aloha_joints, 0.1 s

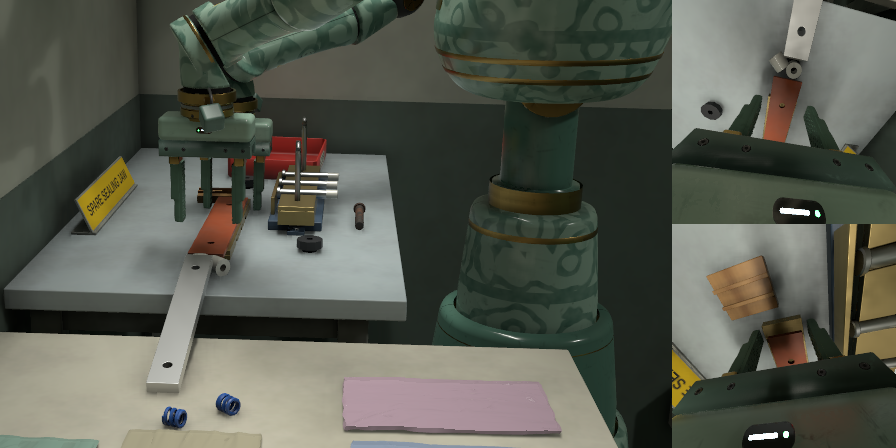R joints 29 2 -43 55 46 -89 -30, 427 -92 815, 1 -1 -100, -100 0 -1, 62. L joints 46 25 -79 73 77 -84 -17, 427 157 864, 0 0 -100, 100 -2 0, 60. Torso joints 508. Base. Camera 249 1390 1202, 2 -96 -27, -100 -2 3
[0.811, 0.439, -1.375, 1.282, 1.348, -1.458, -0.289, 0.54, 0.507, 0.035, -0.747, 0.954, 0.806, -1.562, -0.526, 0.56, 0.508, 0.000, 0.000, 0.000]

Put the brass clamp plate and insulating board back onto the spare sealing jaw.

[0.803, 0.430, -1.375, 1.261, 1.338, -1.442, -0.298, 0.54, 0.506, 0.032, -0.746, 0.966, 0.807, -1.577, -0.516, 0.56, 0.508, 0.000, 0.000, 0.000]
